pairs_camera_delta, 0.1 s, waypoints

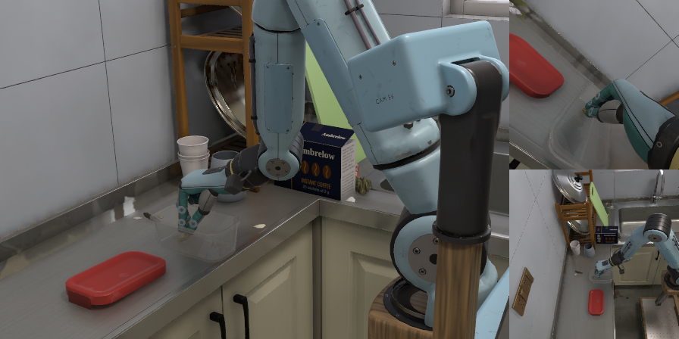R -119 101 1313, -28 84 46, -87 -43 25, 0, tips 18 43 125, 25 54 127, 6 47 125, -10 43 56, -22 42 51. Camera 582, -3 -94 -34

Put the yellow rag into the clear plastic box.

position x=+0 y=+0 z=+0 thumb thumb_x=-2 thumb_y=+9 thumb_z=-4 index index_x=-1 index_y=+3 index_z=+0 middle middle_x=-1 middle_y=+5 middle_z=+0 ring ring_x=+0 ring_y=+0 ring_z=+0 little little_x=+0 little_y=-1 little_z=+0
